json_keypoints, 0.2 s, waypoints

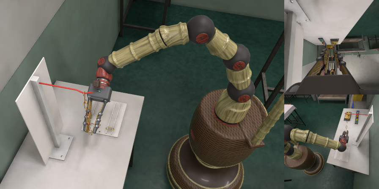R 760 120 196, 35 84 -41, -92 38 0, 22. Base. Camera 737 744 1138, -18 -62 -76, -98 20 6
{"arm": {"points": [718.4, 18.6, 245.2, 779.7, 111.8, 196.2, 740.7, 127.9, 196.2]}, "base": [0.0, 0.0, 0.000]}

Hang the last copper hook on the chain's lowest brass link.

{"arm": {"points": [718.4, 18.1, 245.4, 783.0, 109.9, 196.5, 737.6, 128.6, 196.4]}}
